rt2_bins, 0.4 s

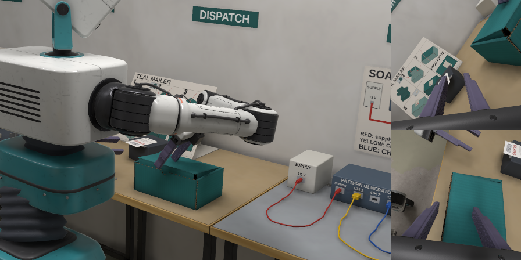R 488 3 925, 1 57 -82, 100 1 2, 74. L 510 235 916, 95 -25 -19, -32 -67 -68, 36. Base. Camera -791 -974 1495, 79 54 -28, 58 -82 5

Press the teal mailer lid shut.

0 127 128 125 128 129 128 108 153 143 121 169 112 89 183 128 128 128
